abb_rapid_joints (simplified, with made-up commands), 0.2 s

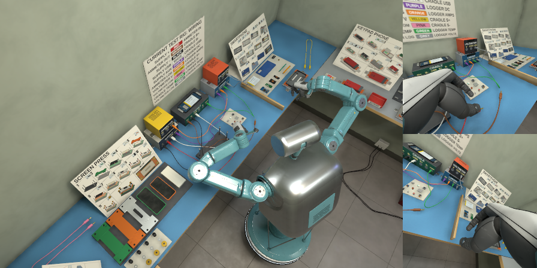R joints 152 73 -83 123 -83 99 -125, 469 -309 223, 0 4 -100, 100 -7 -1, 11, tips 15 29 124, 15 65 125, 6 44 74. L joints 128 46 -89 137 -117 63 -62, 498 28 121, 2 -62 -79, -100 -3 0, 11, tips 15 -28 124, 15 -65 126, 6 -43 74. Torso joints 91. Base. Camera -104 716 1474, 45 -29 -85, -55 -83 -1
T_ROB_R: MoveAbsJ [152.2,72.5,-83.2,122.6,-83.1,99.0,-124.9], v10, fine, tool0;
T_ROB_R: g_MoveTo 10.8;
T_ROB_R: Set_thumb [15.0,28.7,124.3];
T_ROB_R: Set_index [15.0,65.3,125.3];
T_ROB_R: Set_middle [6.2,43.6,74.3];
T_ROB_L: MoveAbsJ [128.3,45.5,-88.9,136.9,-117.2,63.1,-62.1], v10, fine, tool0;
T_ROB_L: g_MoveTo 11.1;
T_ROB_L: Set_thumb [15.4,-28.2,124.3];
T_ROB_L: Set_index [15.2,-65.3,125.9];
T_ROB_L: Set_middle [6.2,-43.3,74.1];
Set_torso [90.6];
Set_base [0.0,0.0,0.0];

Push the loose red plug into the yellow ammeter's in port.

T_ROB_R: g_MoveTo 10.5;
T_ROB_R: Set_thumb [15.2,28.7,124.4];
T_ROB_R: Set_index [14.8,65.0,125.2];
T_ROB_R: Set_middle [6.6,43.8,74.4];
T_ROB_L: MoveAbsJ [121.2,44.2,-93.3,140.3,-130.5,64.6,-55.3], v300, fine, tool0;
T_ROB_L: Set_thumb [15.6,-28.0,124.1];
T_ROB_L: Set_index [15.1,-65.8,125.5];
T_ROB_L: Set_middle [6.0,-43.5,73.9];
Set_base [0.0,0.2,0.0];
